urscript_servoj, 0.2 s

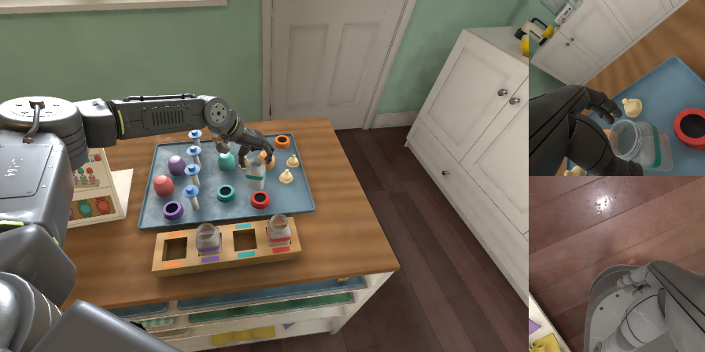R joints 0 26 -72 34 -27 12 -129, 181 -242 402, 47 68 -56, -40 -40 -83, 81, tips 13 -10 103, 18 89 104, 3 90 105, -11 90 102, -24 88 86. L joints 83 52 -102 81 108 -39 -33, 589 245 857, 0 0 -100, -64 77 0, 57, tips 12 -4 104, 20 -74 105, 5 -74 105, -8 -34 55, -18 -33 50. Torso joints 698. Base. Head 22 48. Camera 126 30 1367, 62 25 -74, 38 -93 0
servoj([0.0067, 0.4581, -1.2542, 0.5968, -0.4712, 0.2034, -2.2502]) # right
rq_move(0) # right
set_thumb([0.013, -0.010, 0.103]) # right
set_index([0.018, 0.089, 0.104]) # right
set_middle([0.003, 0.090, 0.105]) # right
set_ring([-0.011, 0.090, 0.102]) # right
set_little([-0.024, 0.088, 0.086]) # right
servoj([1.4439, 0.9120, -1.7756, 1.4060, 1.8897, -0.6740, -0.5766]) # left
rq_move(75) # left
set_thumb([0.012, -0.004, 0.104]) # left
set_index([0.020, -0.074, 0.105]) # left
set_middle([0.005, -0.074, 0.105]) # left
set_ring([-0.008, -0.034, 0.055]) # left
set_little([-0.018, -0.033, 0.050]) # left
set_torso([0.698])
set_base([0.000, 0.000, 0.0000])
set_head([0.3857, 0.8376])

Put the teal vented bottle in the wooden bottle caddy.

servoj([1.4355, 0.9094, -1.7745, 1.4014, 1.8881, -0.6671, -0.5802]) # left
set_ring([-0.008, -0.034, 0.056]) # left
set_base([0.000, 0.000, 0.0001])
set_head([0.3878, 0.8378])
